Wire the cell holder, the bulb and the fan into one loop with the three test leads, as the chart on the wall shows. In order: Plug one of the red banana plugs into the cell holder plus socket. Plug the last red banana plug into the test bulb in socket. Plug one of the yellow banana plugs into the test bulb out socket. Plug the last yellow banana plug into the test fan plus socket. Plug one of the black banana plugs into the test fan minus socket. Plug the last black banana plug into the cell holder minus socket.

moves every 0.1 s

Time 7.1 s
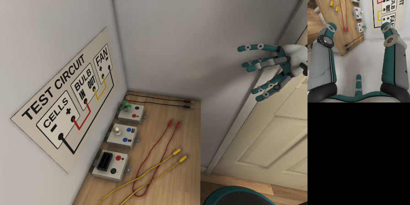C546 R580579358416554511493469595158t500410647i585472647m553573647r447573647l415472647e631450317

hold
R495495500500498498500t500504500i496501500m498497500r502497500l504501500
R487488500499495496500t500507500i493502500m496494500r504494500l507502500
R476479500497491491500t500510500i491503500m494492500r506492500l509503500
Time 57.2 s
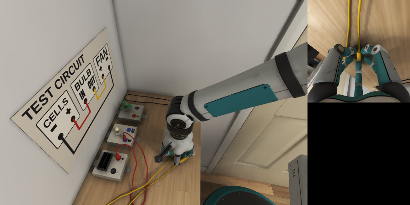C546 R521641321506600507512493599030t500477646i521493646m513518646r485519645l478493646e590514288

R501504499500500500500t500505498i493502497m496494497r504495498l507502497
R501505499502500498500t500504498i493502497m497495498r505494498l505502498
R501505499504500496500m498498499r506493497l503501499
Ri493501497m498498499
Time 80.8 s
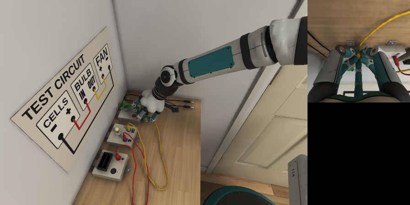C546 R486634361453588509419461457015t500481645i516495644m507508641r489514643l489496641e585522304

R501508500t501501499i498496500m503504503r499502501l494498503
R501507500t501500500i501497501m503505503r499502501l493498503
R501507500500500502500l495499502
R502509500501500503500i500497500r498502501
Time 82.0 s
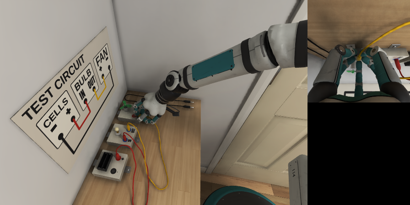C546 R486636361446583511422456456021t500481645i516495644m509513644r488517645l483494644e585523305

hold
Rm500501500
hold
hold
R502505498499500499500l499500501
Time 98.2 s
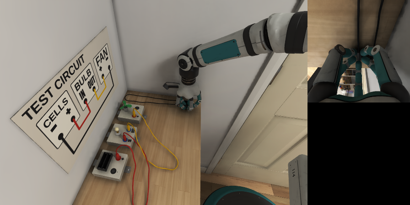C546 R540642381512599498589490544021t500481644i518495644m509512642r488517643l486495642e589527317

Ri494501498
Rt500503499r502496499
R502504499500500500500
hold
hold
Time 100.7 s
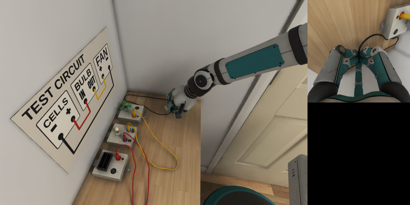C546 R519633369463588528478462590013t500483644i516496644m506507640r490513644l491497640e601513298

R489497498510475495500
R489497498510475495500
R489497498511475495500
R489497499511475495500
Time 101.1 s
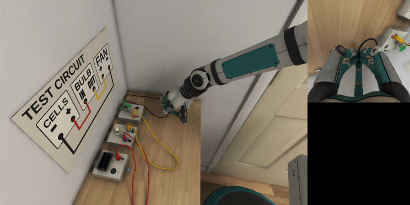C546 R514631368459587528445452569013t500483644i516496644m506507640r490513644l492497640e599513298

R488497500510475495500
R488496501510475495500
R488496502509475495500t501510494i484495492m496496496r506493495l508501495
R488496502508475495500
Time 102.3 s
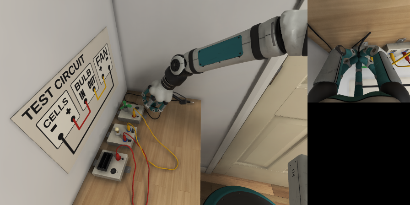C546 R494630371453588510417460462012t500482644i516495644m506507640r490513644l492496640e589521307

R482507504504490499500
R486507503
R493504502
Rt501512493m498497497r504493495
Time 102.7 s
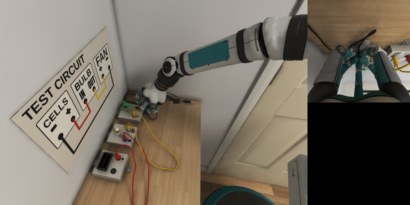C546 R488632372453588510419461457012t500482644i516495644m506507640r490513644l492496640e585525309

hold
hold
R500503500t501508495i486495493m500499499r502495497l506501496
R500508500t501506497i490496496m502502502r499498499l502500499
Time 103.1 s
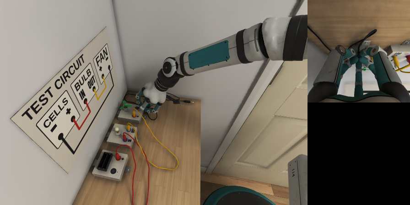C546 R488633372453588510419461457012t500482644i516495644m506507639r490513644l492496639e584525309

R501509499t501504498i493496497m504504503r497500500l500499500
R502507499t501503499i495496498m502504503r496502501l498498501
R502506500500500502500t501500500i498497500m502505503r501501500l494498504
R501508500500500503500t501500500r501502501
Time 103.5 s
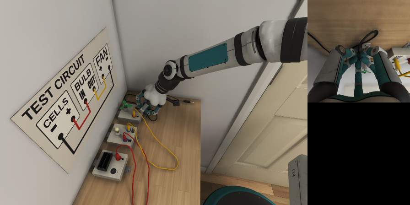C546 R488636372451587510419459457017t500482645i517496644m508511643r489514643l489495642e584526310

R502511499501500503500t501500500i498496500m502503501l494500503
R502512499501500503500i499500500
R502511499i500502499m501502501
Rt500499500
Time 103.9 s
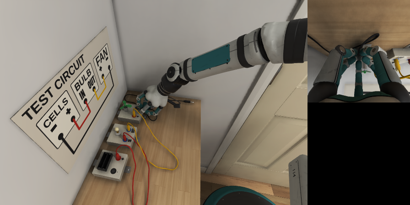C546 R488636372447584512421456456020t500482645i517494644m510514644r488516643l484495644e584526310

Rm501501501r500500502l499499501
R501510499i501500501
hold
Rl499500500
R500500501500500500500
Ri500500499
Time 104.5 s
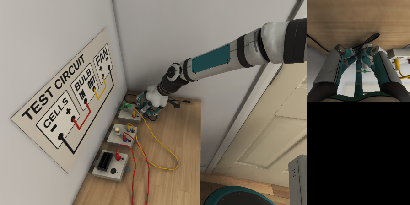C546 R488636372446584512422456456021t500481645i518494645m510514644r489516644l483495644e585525310

Rr500500501
Ri499500499
hold
hold
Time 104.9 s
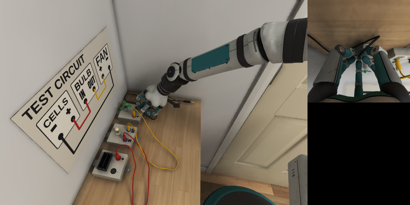C546 R488636373447584512422456456021t500481645i517494644m510514644r488516644l483495644e585526310

hold
R502505499499500499500t500502500i497501499m498498499r502497499l503501499
R502508499499500498500
R502506499499500498500
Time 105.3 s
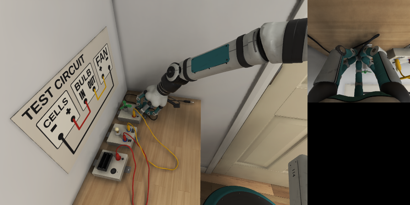C546 R488637373447584511421457456019t500482645i515495644m509513643r489516644l485495643e584526311

R501502499m500499500
R502500499499500498500
R502498499499500496500
R503495499498499494500
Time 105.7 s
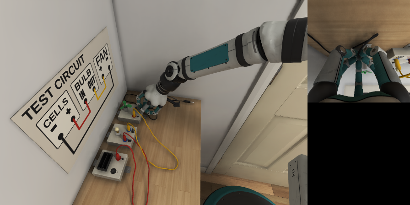C546 R488636372450586510420459457018t500483645i515495644m509512643r488516644l486496643e584526310

R504494498498499492500
R507493498498500489500t500502499i498501499m499499500r503497499l501500500
R510492498497500486500t500503499i497501499m498498499r503497498l502501499
R513494498496500484500i496502499m498497499r503496498l503501499
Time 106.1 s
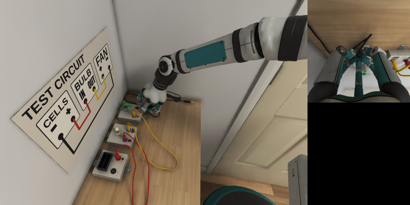C546 R492633372466594507414472458014t500484644i514495643m508511643r491513644l487496643e583526310

R513497497496500483500t500504498i495502498m497496498r503495497l504501498
R510501498496500482500t500504498i494502497m497496497r504494497l505502498
R505502499496500482500t500505498i493502496m496495497r505494496l506502497
R499503500498500488500i492502496r506493496l507503497
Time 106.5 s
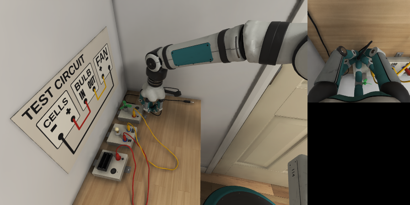C546 R496634371491600502409492459011t500486644i512496643m507510643r491512643l489496642e577532312

R494502501500500497500t500505498i492502496m495494496r506492495l508503496
R491499502501500506500t500505497i491503495m495493495r507491494l509503495
R489497503502500513500t500506497i490503494m494492494r508490493l509504494
R488495503503500513500t500507496i489503493m493491493r508490492l510504493
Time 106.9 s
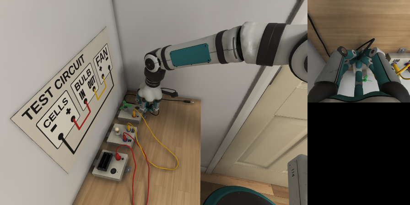C546 R491634372481598503410484458008t500487643i512496643m507509643r493510643l489496642e577532312

R487495503503500511500
R487496503502500508500t500508496i488504493m493491493r506492494l512504493
R489497503501500506500
R493498502t500507496l512503493
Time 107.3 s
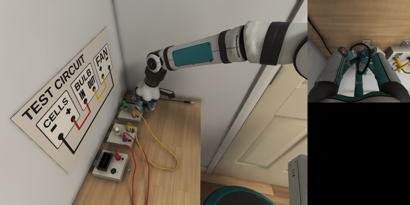C546 R486633373471596505412476458007t500487643i512496642m507509642r494509642l489497643e577532312

hold
R500496500t500508496m493491493r505491494
R503492500
R503485500
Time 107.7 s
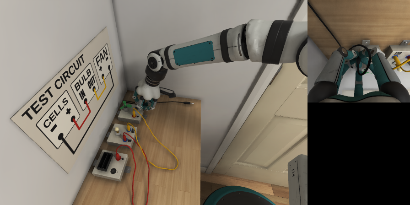C546 R487631373471596506413476458006t500488644i511497642m506509642r494509642l489497643e578531312

R501481500500500499500
R496481500500498497500
R491485502499495496500
R487491503499492495500
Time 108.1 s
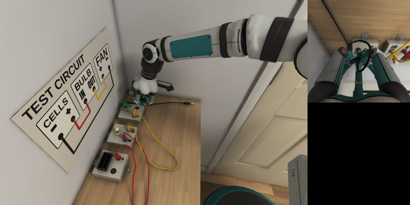C546 R484624373475597504414480454006t500488644i511497643m506509642r494508642l489497643e577531311

R486497504499491493500
R486501503499491491500
R488503502499493491500
R494502501500496494500
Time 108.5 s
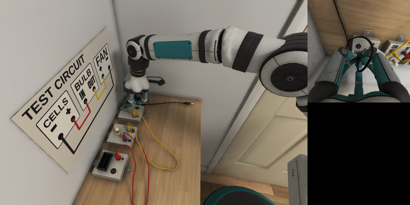C546 R478625374487599500418490444006t500488644i511497643m506509642r494509642l489497643e569542315

hold
hold
hold
hold
hold
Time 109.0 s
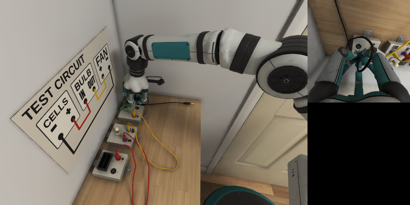C546 R479625374488599501418490444006t500488644i511497643m506509642r494509642l489497643e568544316

R504504500503500502500
R507508499506500504500
R506507498
R503505499
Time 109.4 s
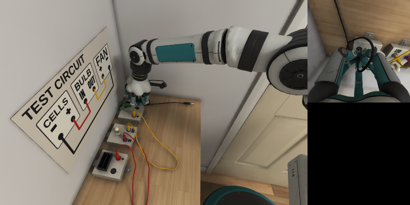C546 R480628374484599506418490443006t500488644i511497643m506509642r494509642l489497643e570539314

R499504501
R498503501
R498502500
R499503499
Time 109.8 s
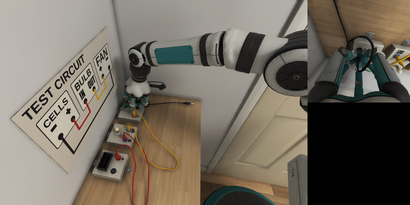C546 R479630375485599506418490443006t500488644i511497643m506509642r494509642l489497643e569541314

R500503499
R501504500
R502504500
R502504499
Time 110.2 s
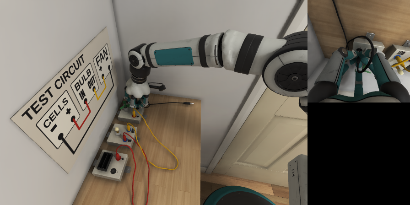C546 R479631374484599506418490443006t500488644i511497643m506509642r494509642l489497643e569541314

hold
hold
R501503500
hold
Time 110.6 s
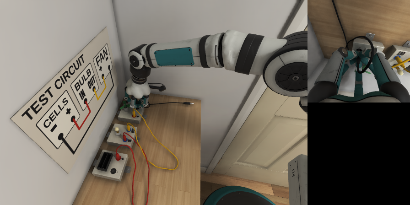C546 R479631374484599506418490443006t500488644i511497643m506509642r494509642l489497643e569541314

hold
hold
hold
R501503499t500511493i484504490m491487490r508488491l517505489
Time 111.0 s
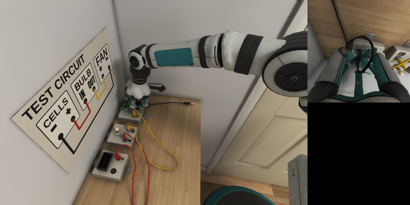C546 R479632374484599506418490443006t500488644i511497643m506509642r494509642l489497643e569541314

R501505499t500519487i474508480m485478480r514480481l527508479
R501508499t500522484i471509476m483476476r516477477l530509475
R501511499
R501514499l529509475
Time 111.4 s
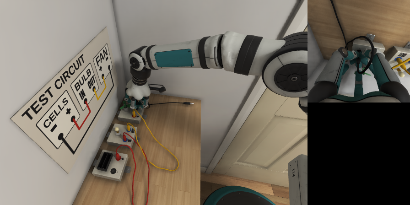C546 R479633374484599506418490443004t500489643i510498642m505509642r494508642l490497643e569542314

R501515499
R501515499
R502512499
hold
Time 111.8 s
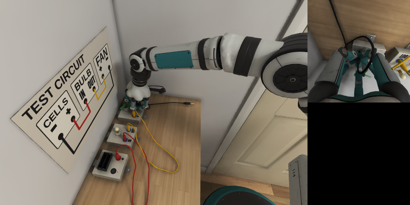C546 R479634374484599506418490443004t500489643i510498642m505509642r494508642l489497643e568542315

hold
R501512499
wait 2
R501504499
R501498499
R501497499
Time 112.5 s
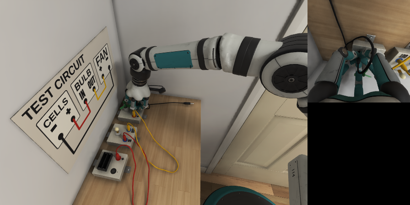C546 R479634374485599505418490443004t500489643i510498642m505509642r494508642l489497643e568542315

hold
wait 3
R501498499t500516489i477506483m487480483r513482484l524507482
R501499499t500514491i481505486m489484486r511484486l520506485
Rt500510495i485504491m492487491r508489492l516504490
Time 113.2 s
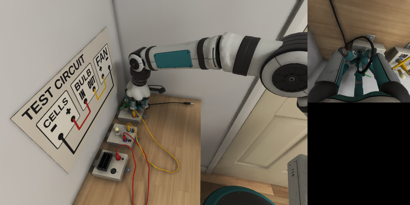C546 R479634374485599506418490443005t500488643i510498642m505509642r494508642l489497643e569542314

Rt500501500i497500499m499497499r501498500l504501498
Rt500495503i506497504m505505504r496505504l495498503
Rt500494503i507497504m505506504r495506504l494497503
Rt500494502i507497504m506506504r495507504l494497503
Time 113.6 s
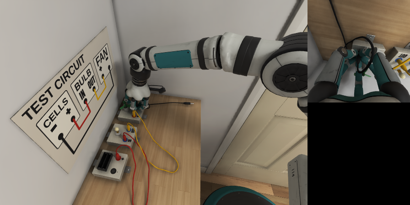C546 R479634374485599506418490443014t500483647i516495646m507512645r491513646l485495646e569542314

Rt500497501i504498502m506506503r497504502l496498502
Ri501499500m506506503r499501500l499500500
Rt500501500m506505503
Rt500499500i501499500m507506503r500501500l499500500
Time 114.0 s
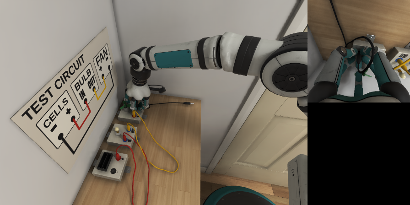C546 R479634375484599505418490443019t500482647i518494647m509514646r489515646l483494646e569542315

R502496498m508507502r499501500
R502491498i501500500
R502485498500503501500t500496500i504499500m510509502r498503500l496499500
R503480498498508503500t500499500i501500500m507506502r499501500l499500500
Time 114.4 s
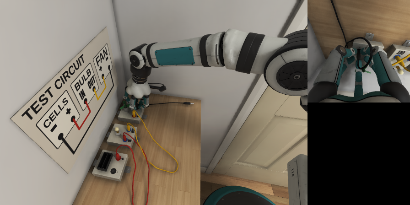C546 R480630374484598506416489446028t500479647i520494647m515520648r488517646l480494647e570540314

R504475499497511504500t500496500i504499500m507507501r498503500l496499500
R504472499496512504500t500503500i498501500m500499500r501499500l502501500
R503470500498508502500t500506500i495502500m495494499r503496500l505502500
R505471501499504501500m494494499r503496500l505502500
